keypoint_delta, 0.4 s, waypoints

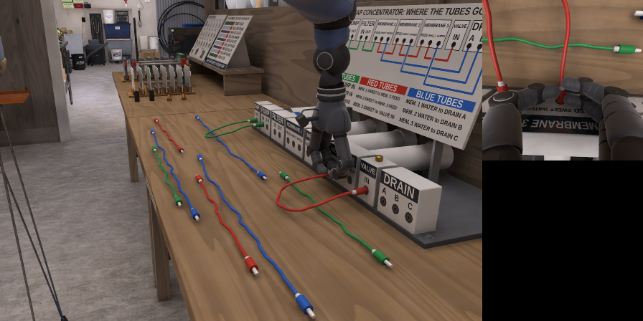R 207 349 923, 7 100 2, -31 0 95, 3, tips 0 -16 160, 15 7 162, -15 13 162. Base. Camera 391, 0 32 95, 100 0 0

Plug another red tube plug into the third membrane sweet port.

R495493498506501479493501521t500491500i500515498m500510498
